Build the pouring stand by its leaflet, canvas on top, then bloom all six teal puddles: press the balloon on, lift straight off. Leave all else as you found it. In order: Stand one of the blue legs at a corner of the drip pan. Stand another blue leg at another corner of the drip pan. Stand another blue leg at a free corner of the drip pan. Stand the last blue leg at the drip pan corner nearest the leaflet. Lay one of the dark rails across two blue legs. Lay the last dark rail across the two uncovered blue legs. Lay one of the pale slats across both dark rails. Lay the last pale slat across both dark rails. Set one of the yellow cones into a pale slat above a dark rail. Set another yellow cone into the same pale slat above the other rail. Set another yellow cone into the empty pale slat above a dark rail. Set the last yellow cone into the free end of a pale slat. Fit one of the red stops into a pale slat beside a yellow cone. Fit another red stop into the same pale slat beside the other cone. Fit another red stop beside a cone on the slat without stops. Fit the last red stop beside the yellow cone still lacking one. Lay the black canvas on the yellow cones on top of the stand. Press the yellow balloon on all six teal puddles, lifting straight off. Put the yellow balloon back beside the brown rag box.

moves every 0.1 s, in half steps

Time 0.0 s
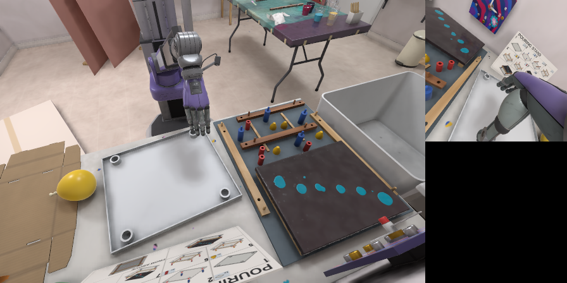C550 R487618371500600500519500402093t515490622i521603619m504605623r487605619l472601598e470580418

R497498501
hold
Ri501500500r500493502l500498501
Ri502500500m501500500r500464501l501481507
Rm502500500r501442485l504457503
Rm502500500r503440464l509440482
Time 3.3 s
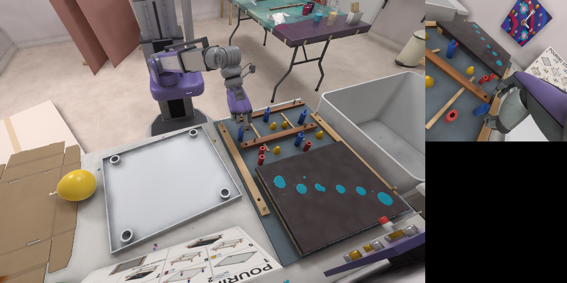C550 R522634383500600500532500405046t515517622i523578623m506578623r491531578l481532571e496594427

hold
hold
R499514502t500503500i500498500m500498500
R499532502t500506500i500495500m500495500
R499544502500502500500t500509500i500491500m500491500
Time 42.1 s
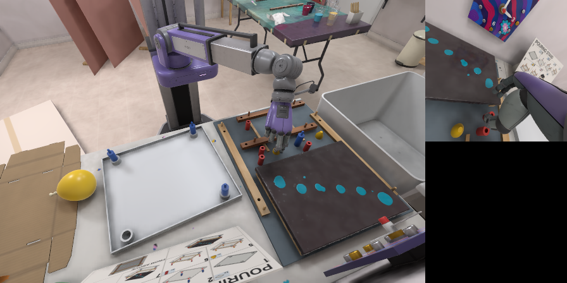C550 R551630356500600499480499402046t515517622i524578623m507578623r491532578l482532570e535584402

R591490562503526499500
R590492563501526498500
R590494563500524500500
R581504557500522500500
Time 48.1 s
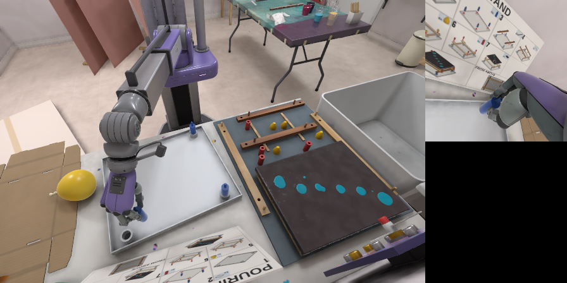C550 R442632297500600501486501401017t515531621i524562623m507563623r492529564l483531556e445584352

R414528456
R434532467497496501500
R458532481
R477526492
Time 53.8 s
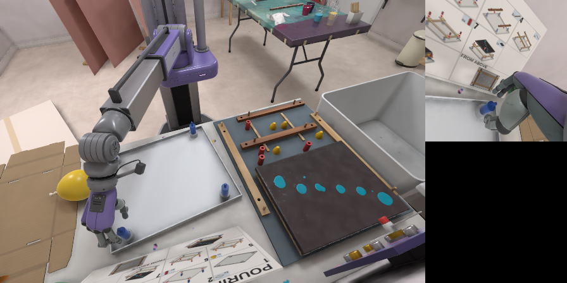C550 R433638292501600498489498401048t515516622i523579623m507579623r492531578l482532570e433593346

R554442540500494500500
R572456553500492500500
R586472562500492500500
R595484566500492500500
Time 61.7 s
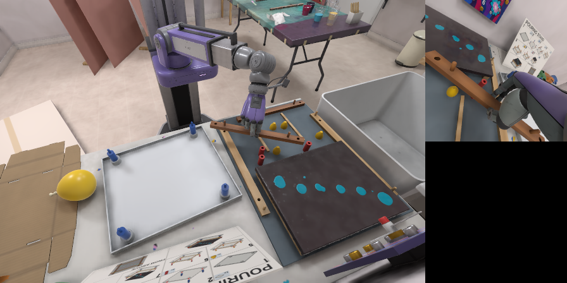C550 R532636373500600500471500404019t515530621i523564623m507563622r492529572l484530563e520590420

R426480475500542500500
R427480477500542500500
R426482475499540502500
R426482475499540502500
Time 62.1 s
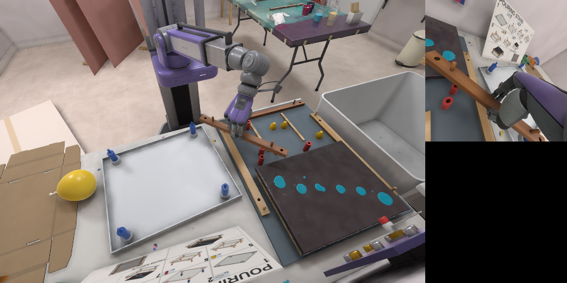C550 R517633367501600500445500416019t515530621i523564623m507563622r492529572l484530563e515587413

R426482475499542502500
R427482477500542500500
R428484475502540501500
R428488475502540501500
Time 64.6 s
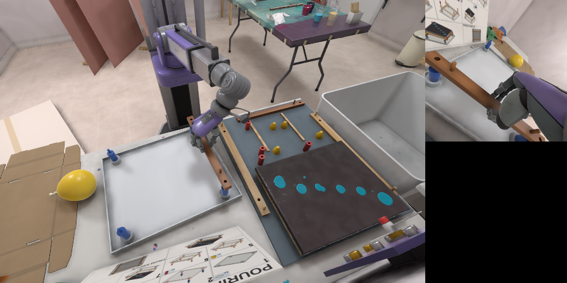C550 R489638357498600498409498458019t515530621i523564623m507563622r492529572l484530563e502592396

R497522501
R497518501
R499512502
R499506502
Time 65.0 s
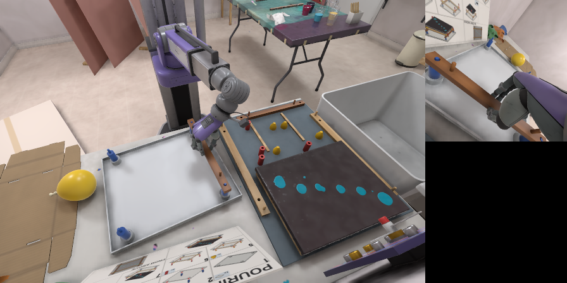C550 R488642357498600498409498458019t515530621i523564623m507563622r492529572l484530563e502595396

hold
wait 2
Rt501510497i499495499m500495498r500500499l500500501
Rt500499500i500499500m500500501r499500500l500500499
Ri500501500m500501500r500500499l501500500
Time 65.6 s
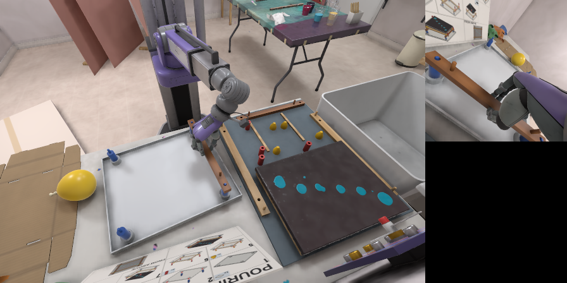C550 R489642357498600498409498458021t516529621i523564623m507564623r492529572l484530563e502595396

Rr500500499l501500500
Rt500500499i500501500m500501499r501500500
Rt500499500i500501500m500501500
Rt500497500i500503500m500503500
Rr499500500
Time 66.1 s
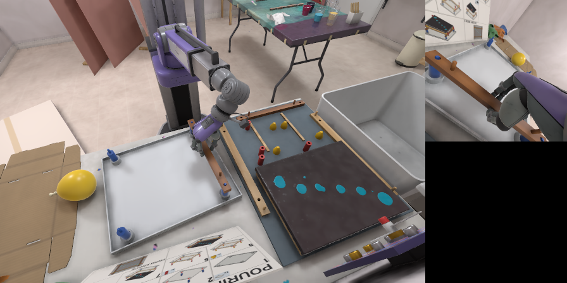C550 R489642357498600498409498458026t515526621i523567623m507567623r493529572l484530563e502595396

Rt500499500i500503500m500503500r499501501l499500502
Rr499501502l499501504
R497496501t500500501r500501503
Rr500501503
Rr500501502l500501503
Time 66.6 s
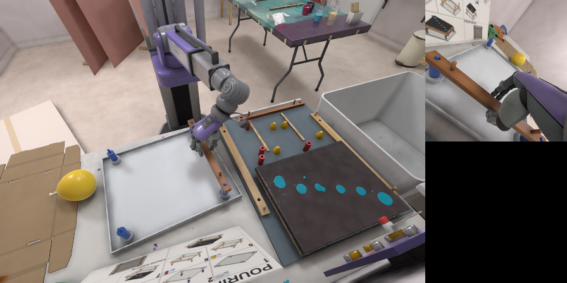C550 R488642357498600498409498458029t515525622i523570623m507569623r492530576l483531566e502595396

Rm499501500r499501502
R500494500
R500492500l499501502
R497486501
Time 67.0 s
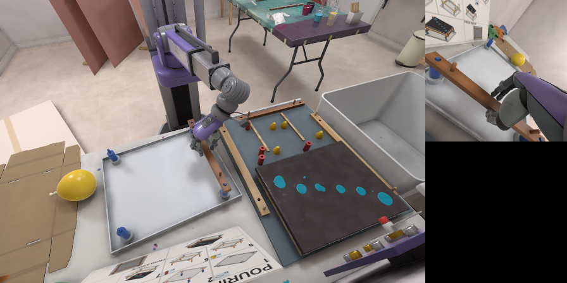C550 R489641357498600498409498458030t515525622i523570623m506570623r491531578l482531569e502595396

R497480501l500501502
R503474495l500501502
R513470482
R526474463500502500500
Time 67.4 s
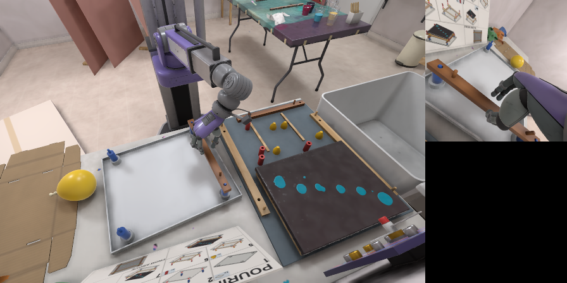C550 R490636355498600498409498458030t515525622i523570623m506570623r491532579l482532570e503591394

R540482446501502498500
R546494438501502498500
R544502439501502498500
R536508451501502498500
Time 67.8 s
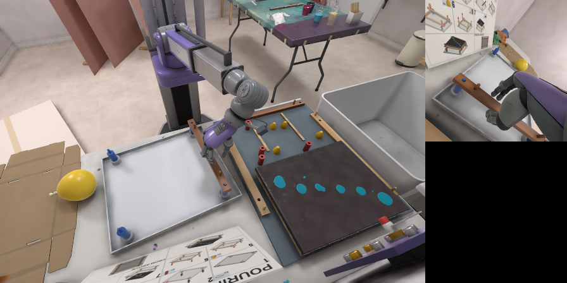C550 R500636343499600500409499459030t515525622i523570623m506570623r491532579l482532570e512589382

R525512465501502498500
R513516482
R503520493
R500522500
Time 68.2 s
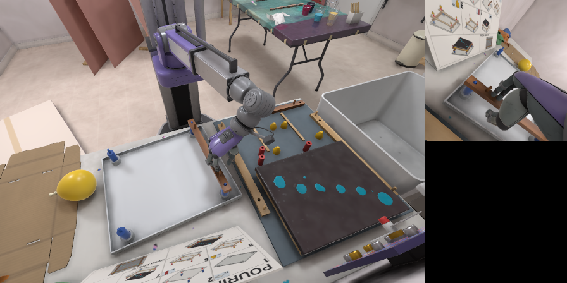C550 R502639339499600500408499460029t515525622i523569623m506569622r491532579l482532570e515591376

R499522502
R499524502
Rm501501502
R500516500
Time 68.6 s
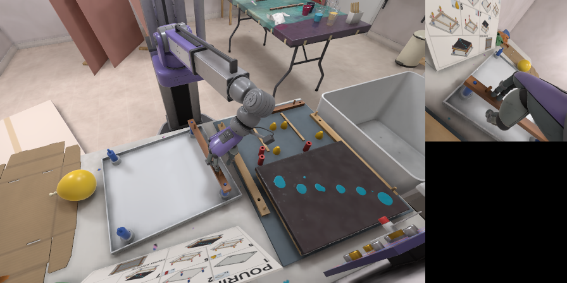C550 R502639339498600498408497460029t515525622i524569623m506568622r491532579l482532570e516592376

R500502500i500501500m501502502
R498488508i500502500
R492476518m500503502
R482474540i501500500m500501501
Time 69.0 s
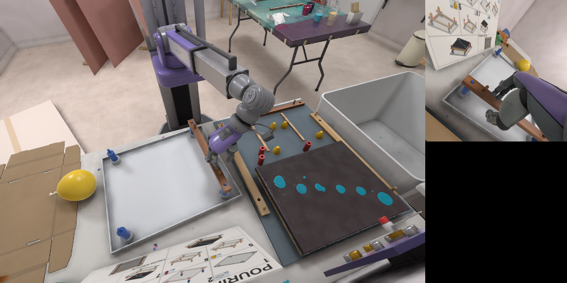C550 R502636341499600500408499460031t515525622i524570623m507571624r491532579l482532570e515590378

R472484562i500499500m499500500
R466494579m500499499
R463498589
R462500592
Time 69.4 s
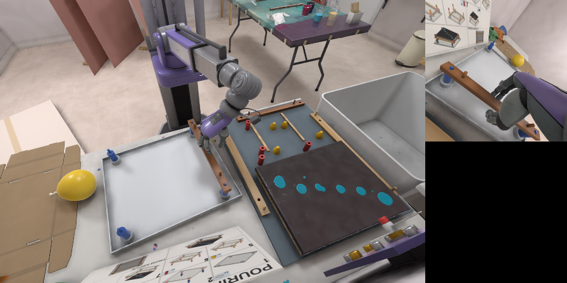C550 R495635357500600499408499460030t515525622i524569623m507570623r491532579l482532570e508589392

R460500596
R460500592
R463500584
R470504570
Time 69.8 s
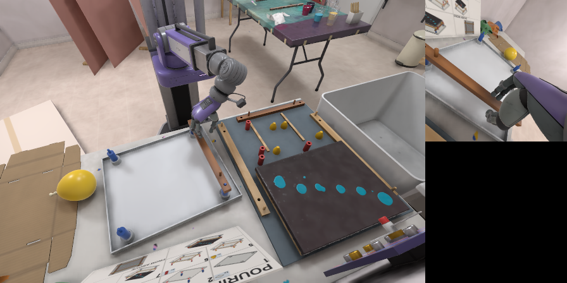C550 R488636373500600499408499460030t515525622i524569623m507570623r491532579l482532570e500590410

R477510549
R487518529
R492522512
R498522504
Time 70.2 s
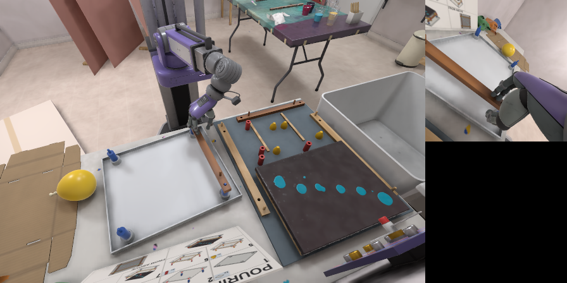C550 R485639380499600499408499460029t515525622i524569623m507569622r491532579l482532570e497592417

R498522499
R500524500
Ri500501500
Rm499503502
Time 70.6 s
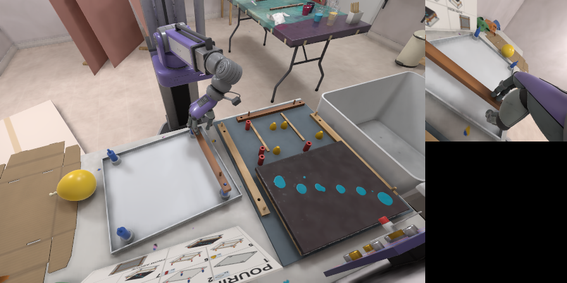C550 R484639380498600498408497460029t515525622i524569623m507568621r491532579l482532570e498593417

hold
hold
R500510500t500496500i500506501m499508503
R500498500t500493500i500511500m499513503
R500484500t500491500i500514500m499516502
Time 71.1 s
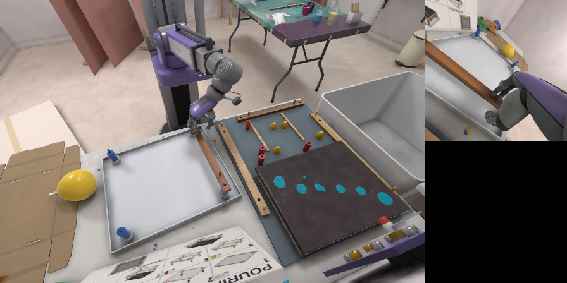C550 R485639380498600499409498460036t515522622i523574623m506572623r491532579l482532570e498593417

R498472499i500507500m500516502
R499466502i500501500m500504500
R505466504501496498500i500498500m501497499
R519464511501488498500i500498500m501494499
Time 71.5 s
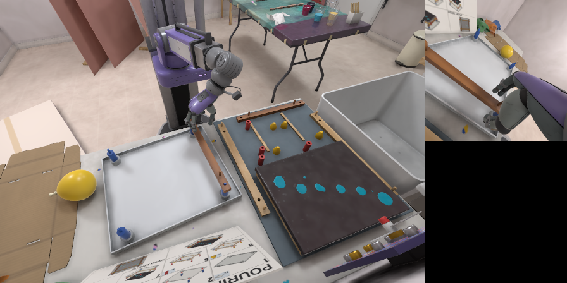C550 R485633380500600500409499459052t515516622i523580623m506584624r491532579l482532570e498588417

R535464520501480498500
R552474531501472498500
R567486537501464498500
R572496540502460496500
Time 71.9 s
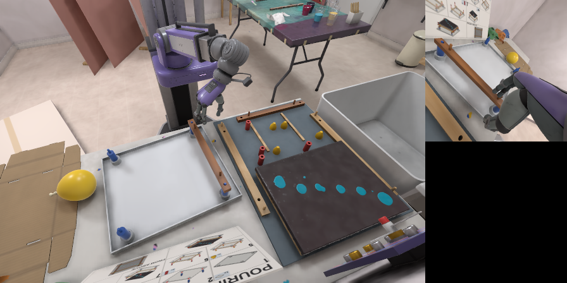C550 R495628385500600500418500443049t515515622i523579623m507580623r491532579l482532570e502583425

R573502542502460496500
R571508542502458496500
R574508541502458496500
R572510540503460497500
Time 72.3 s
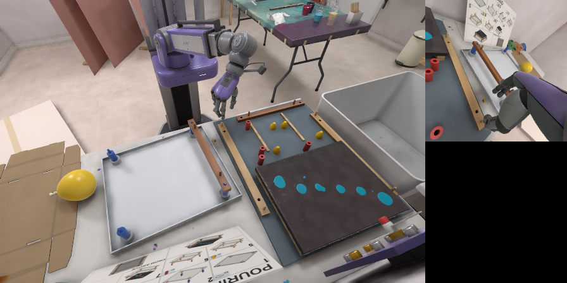C550 R510629394501600502437502422049t515515622i523579623m507580623r491532579l482532570e508584436

R573510538503460499500
R575512539503458499500
R575510539502460496500
R576510540503460497500
